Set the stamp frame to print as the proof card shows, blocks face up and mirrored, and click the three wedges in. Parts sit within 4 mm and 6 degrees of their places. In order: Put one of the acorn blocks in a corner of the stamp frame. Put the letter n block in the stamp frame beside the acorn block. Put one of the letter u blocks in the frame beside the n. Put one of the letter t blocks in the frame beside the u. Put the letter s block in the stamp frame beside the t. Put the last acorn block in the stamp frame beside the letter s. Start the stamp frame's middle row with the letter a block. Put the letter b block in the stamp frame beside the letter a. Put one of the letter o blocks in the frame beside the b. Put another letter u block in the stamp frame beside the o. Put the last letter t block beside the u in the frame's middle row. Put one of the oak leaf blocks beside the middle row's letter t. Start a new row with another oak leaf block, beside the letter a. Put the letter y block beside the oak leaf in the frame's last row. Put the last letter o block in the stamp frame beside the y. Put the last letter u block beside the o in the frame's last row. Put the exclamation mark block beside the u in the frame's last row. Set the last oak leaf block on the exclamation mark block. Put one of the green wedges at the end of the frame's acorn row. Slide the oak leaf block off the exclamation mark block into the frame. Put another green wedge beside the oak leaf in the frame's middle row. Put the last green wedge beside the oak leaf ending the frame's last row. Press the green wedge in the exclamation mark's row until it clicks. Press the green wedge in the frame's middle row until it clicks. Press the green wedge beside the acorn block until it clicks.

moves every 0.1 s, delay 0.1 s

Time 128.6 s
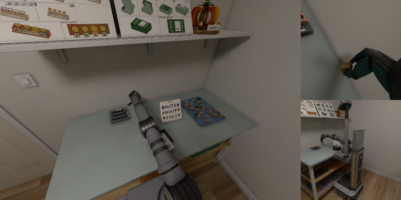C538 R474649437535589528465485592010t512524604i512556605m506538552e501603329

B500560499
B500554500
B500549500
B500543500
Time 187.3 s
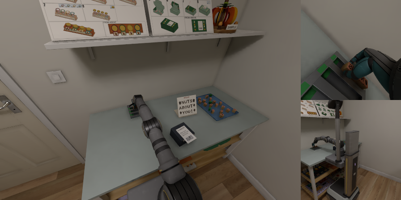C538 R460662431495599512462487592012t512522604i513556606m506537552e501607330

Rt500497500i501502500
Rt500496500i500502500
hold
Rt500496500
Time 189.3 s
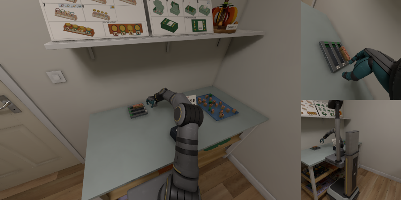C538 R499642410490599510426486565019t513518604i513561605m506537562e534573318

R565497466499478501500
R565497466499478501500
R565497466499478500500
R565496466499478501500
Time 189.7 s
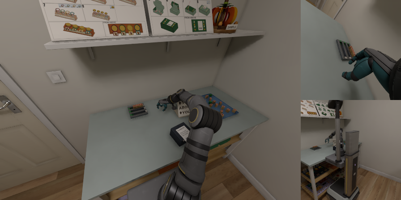C538 R521640398487599507411485544019t513518604i513561605m506537562e547572313

R564495466499478500500
R565493466499478501500
R564491466499479500500
R564490467499479501500
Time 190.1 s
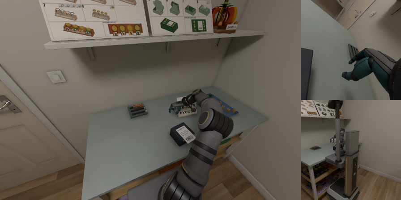C538 R543638386485599504403485519019t513518604i513561605m506537562e556575310

R559494469499481500500
R552500473499483500500
R540505479499487500500
R527507485499490500500
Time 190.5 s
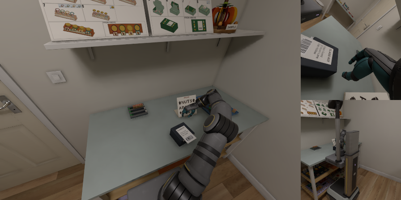C538 R563636376484599500401484497019t513518604i513561605m506537562e563581310

R515506492
hold
hold
hold
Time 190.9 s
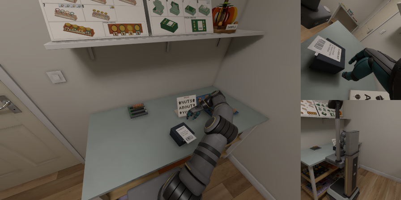C538 R568638373484599499402484491019t513518604i513561605m506537562e565585311

hold
hold
hold
R498500501
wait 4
B500498500
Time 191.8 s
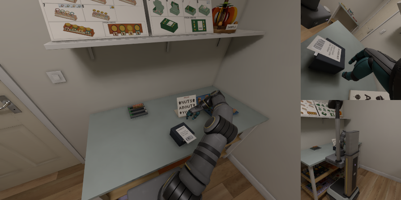C538 R568638374485599499402484491019t513518604i513561605m506537562e565585311

B500490500
B500480500
B500468500
B500458500
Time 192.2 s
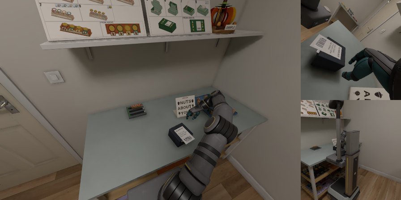C538 R568638374485599499402485491019t513518604i513561605m506537562e564585311

B500449501
B500442501
B500435501
B500431500
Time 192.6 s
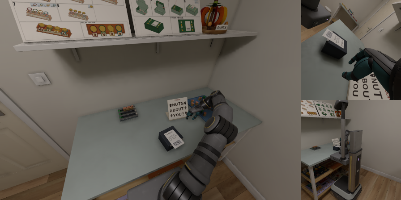C538 R568638374485599499402485491019t513518604i513561605m506537562e562585310

B501428500
B501428500
B500428501
B500431501
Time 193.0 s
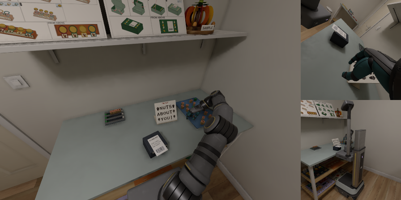C538 R568638373485599499402484491019t513518604i513561605m506537562e562585310

B500436501
B500443500
B500451500
B500460500
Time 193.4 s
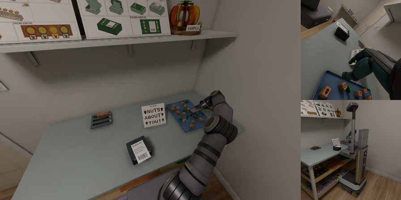C538 R568638373484599498402484491019t513518604i513561605m506537562e565585311

B500469500
B500480500
hold
hold
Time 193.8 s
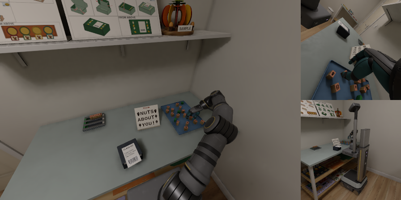C538 R567638373484599498402484491019t513518604i513561605m506537562e564585311

hold
hold
hold
hold
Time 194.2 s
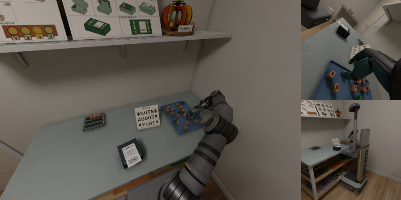C538 R568638373485599499402484491019t513518604i513561605m506537562e565585311

hold
R499509500
R498520499
R498534498
R498541498
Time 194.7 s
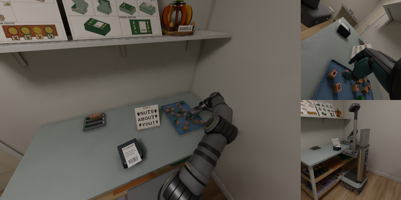C538 R567642373485599499402484491019t513518604i513561605m506537562e565585311

R498539498
R498530498
R498517499
R499507499
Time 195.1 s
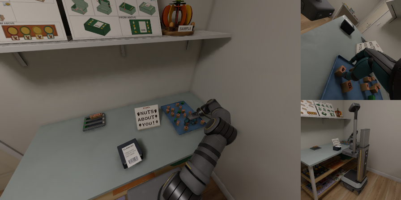C538 R567654373484599498402484491019t513518604i513561605m506537562e567588312

hold
hold
hold
R498508501
R496515500
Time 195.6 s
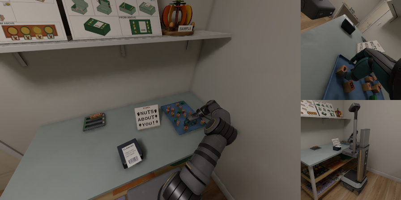C538 R567656372485599499402485491019t513518604i513561605m506537562e567589312

R496519500
R497516500t500503500i500497500
R499510500t500505500i500494500
hold
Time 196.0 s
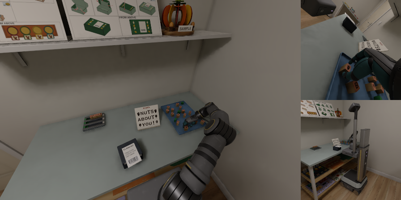C538 R566661372484599498402484491018t513518604i513560605m506537562e568591313

Rt500504500i500495500
Rt500501500i500499500
Rt500503499i500495498
Rt500507498i501491497m500500498
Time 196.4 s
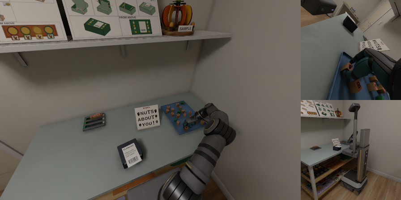C538 R566662372485599499402484491013t513522605i513556606m506537562e568591313

Rt501509498i502490497m500500497
R499499501
R499493501t501509498i501492498m500500497
R499485501m500500497
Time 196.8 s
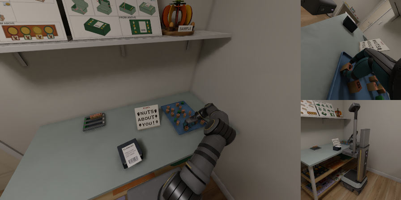C538 R566662372485599498402485491011t513522604i514554605m506537559e568591313

R500474500
R499466500
R494466503500502500500m500500497
R487470507500504500500
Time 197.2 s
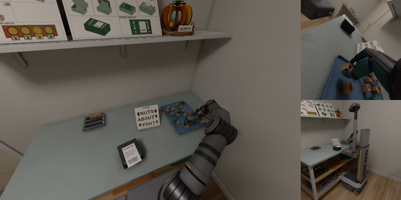C538 R566655372485599499402485491011t513522604i513554605m506537557e567588312

R475470513500509500500
R464466519500512500500m500501498
R454461525500516500500
R448460528500517500500
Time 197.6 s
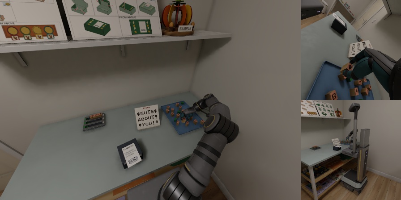C538 R557642377485599500401485501011t513522604i513554605m506537554e563581310

R445461529500519500500
R444462530500519500500
R444463530500519500500
R445464530500519500500
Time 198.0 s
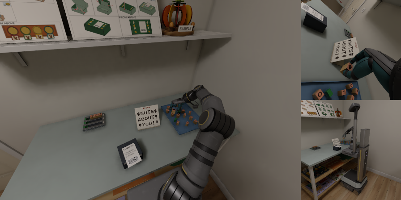C538 R538629387486599503404485523012t513522604i513554605m506538553e554572308

R444466530500519500500
R442469531501520500500
R439478533501521500500
R438489534501522500500
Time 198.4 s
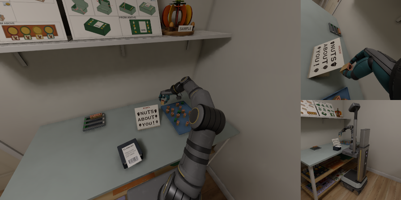C538 R518617398487599506412486545012t513522604i513554605m506538553e545567308

R438503534500521500500
R439515533500521500500
R441527532501520500500
R444534531501520500500
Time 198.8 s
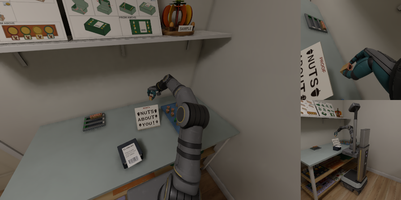C538 R496618409489599509426486566012t513522604i513554605m506538553e535567312

R446539530501519500500
R446541530500519500500
R446543530500518499500
R448542529500518499500
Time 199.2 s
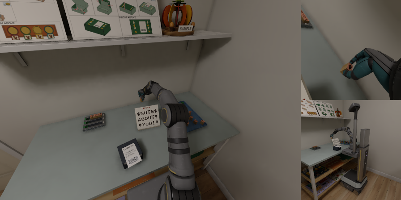C538 R477631419491599511443486581012t513522604i513554605m506538553e522574319

R452540527501517499500
R459536523501515499500
R469530517501511499500
R479522512501507499500
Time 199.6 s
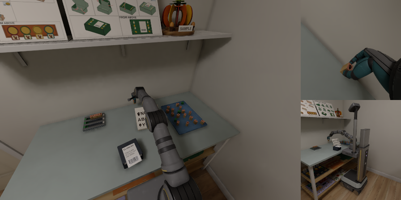C538 R461644428494599512460486591012t513522604i513554605m506538553e506590326

R489513506501504500500
hold
hold
hold
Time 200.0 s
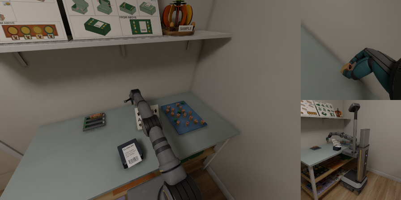C538 R457649430494599513464486592012t513522604i513554605m506538553e501601328

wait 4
R502499500
hold
hold
hold
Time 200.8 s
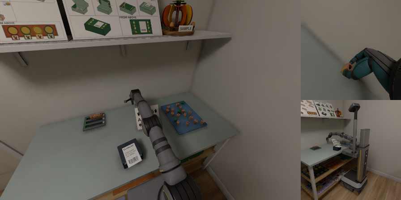C538 R457649430495599513464486592012t513522604i513554605m506538553e501601328

hold
B500505500
B500515500
B500527500
B500537500
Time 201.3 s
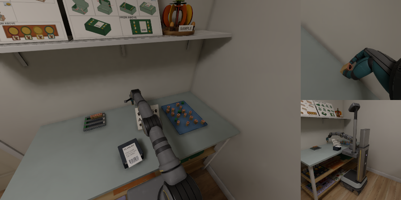C538 R457649430494599513464486592012t513522604i513554605m506538553e500601328

B500547500
B500555500
B500562501
B499567501
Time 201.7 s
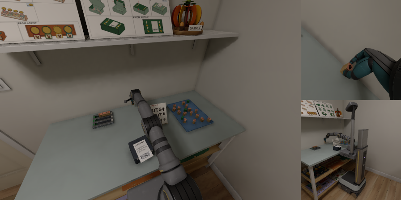C538 R457649430494599513464486592012t513522604i513554605m506538553e500601328

B499571500
B500573500
B500573500
B500570501
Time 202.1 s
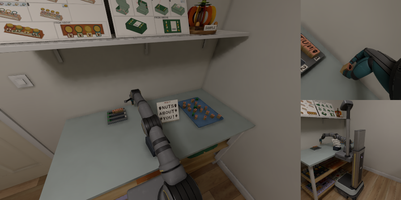C538 R457649430494599513464486592012t513522604i513554605m506538553e497601327

B500566500
B500561500
B500554500
B499546501
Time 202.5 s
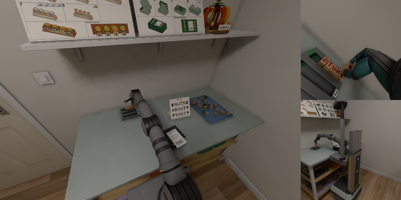C538 R457649430495599513464486592012t513522604i513554605m506538553e501601328

B500536500
B500525500
B500513500
hold
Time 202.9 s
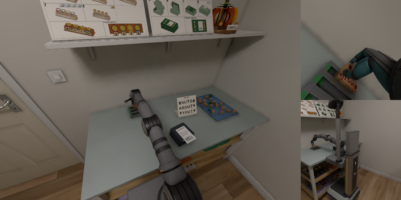C538 R457648430495599513464486592012t513522604i513554605m506538553e502601329

hold
hold
hold
R499504500
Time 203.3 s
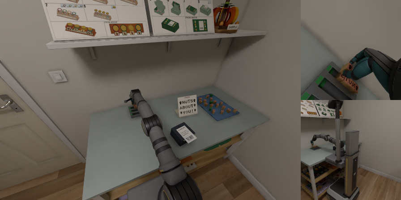C538 R457649430494599513464486592012t513522604i513554605m506538553e501601328

R498508499500501500500
R498508499
hold
R500501500
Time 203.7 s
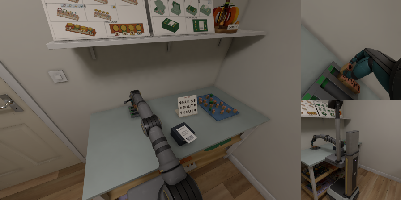C538 R456651430495599513465486593012t513522604i513554605m506538553e500601328

hold
hold
R500508500
R499516500500501499500
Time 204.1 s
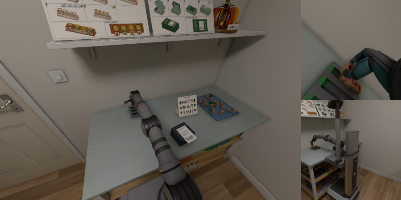C538 R456651430495599513465486593012t513522604i513554605m506538553e500602328

R499520500
R499516500
R501511500
R501508500
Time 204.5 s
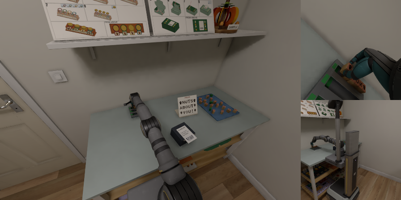C538 R456656430496599513466486593012t513522604i513554605m506538553e499605329

R501508500t500509497
R502509500
R503508500
R503506501
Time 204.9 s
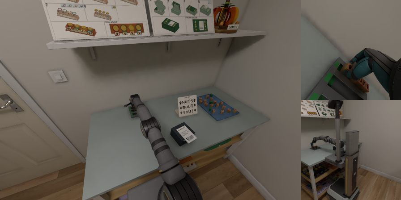C538 R456660430496599513466486593011t513522604i513554605m506538553e499606329

R503504501
R503503501
hold
hold
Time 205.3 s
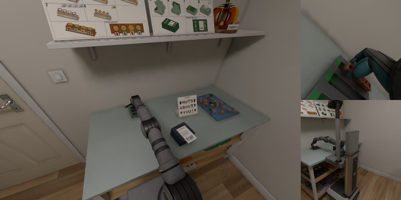C538 R457662430496599513466486593011t512523604i513555605m506538553e500607329

hold
Rt500507499i501494499
Rt500502500i500498500
Rt500499500i500501500
Rt500499500
Rt500498500i500502500
Ri500501500
R500498500
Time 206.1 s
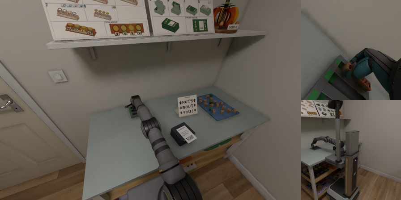C538 R457662431496599513466486593014t512521604i512557605m506538553e500607329

R500488500
R501470499500499500500t500498500i500502500
R506433496500495500500i500503500m500499504
R512403491500489498500m500498506
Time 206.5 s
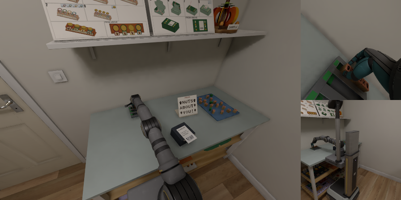C538 R457660431496599513466486593015t512520604i512557605m506538553e500605329

R519404485500481497500m500498506
R526429481501473495500m499500505
R531460478501468494500m499501504
R533477476503464493500m500500502
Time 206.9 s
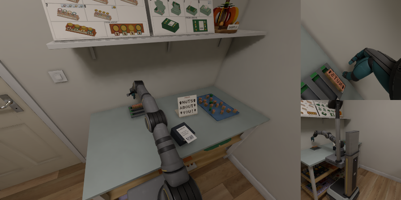C538 R461631427496599513452487587017t512519604i512560605m506536559e507589326

R534488474503463493500m500500502
R534493473504463494500
R535497473504463495500t500499501
R535498473505463496500
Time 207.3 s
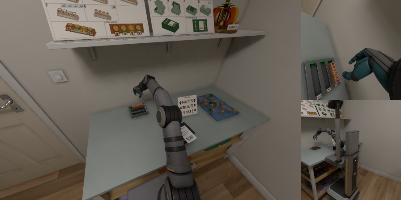C538 R474623418499599516417490555017t512519604i513561605m505536562e519579323

R535500473505463496500
R535500473505463496500
R536501474506463497500t501500500
R536501474506463498500
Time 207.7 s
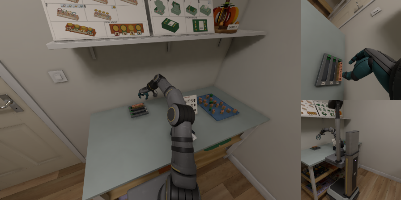C538 R486622409495597522401492514018t512518605i513561605m505536562e530577322

R537502474506463499500
R536502474506463499500
R537502474506462500500
R537501474507462501500
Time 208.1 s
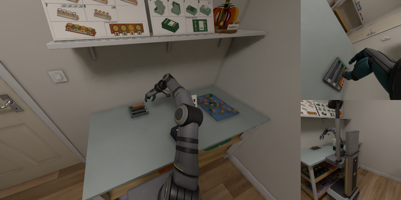C538 R498622400487596526405495469018t513518605i513561605m505536562e537578321

R537499474506462502500
R536497475506463502500
R533493477505466503500
R529490480504470503500
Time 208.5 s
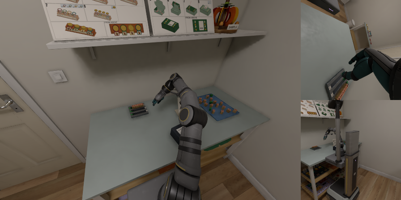C538 R510621392473593526428498431018t513518605i513561605m505536562e542581322

R523489485503477503500
R517492489502484502500
R509495494501491501500
hold
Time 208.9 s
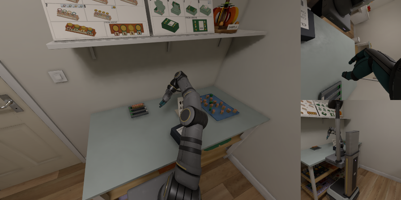C538 R518618386463590520452500412018t513518605i513561605m505536562e543583323

hold
hold
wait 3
R499501501
hold
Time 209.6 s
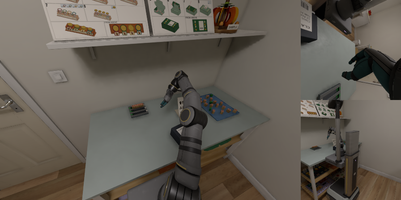C538 R519617385462590519455500411018t513518605i513561605m505536562e543583323

hold
hold
hold
B500498500
B500491500
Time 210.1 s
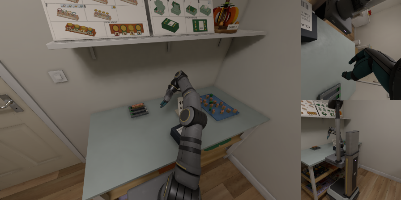C538 R519617385462590519455500411018t513518605i513561605m505536562e543584324

B500481500
B500470500
B500461500
B500452501
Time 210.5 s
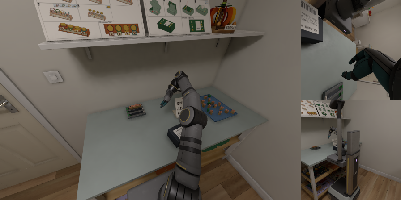C538 R519617385462591519455500411018t513518605i513561605m505536562e542583323

B500445501
B500438501
B500433500
B500429500
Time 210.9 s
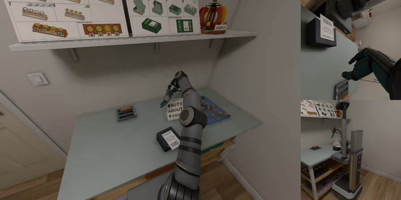C538 R519617385462590519455500411018t513518605i513561605m505536562e540583322

B500427500
B500426501
B500427501
B500429501
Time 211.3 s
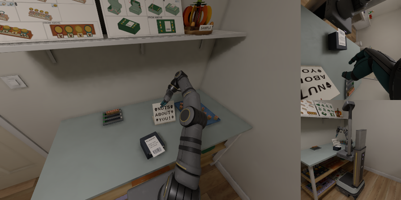C538 R519617385462590519455500411018t513518605i513561605m505536562e543584324

B500433500
B500439500
B500446500
B500454501
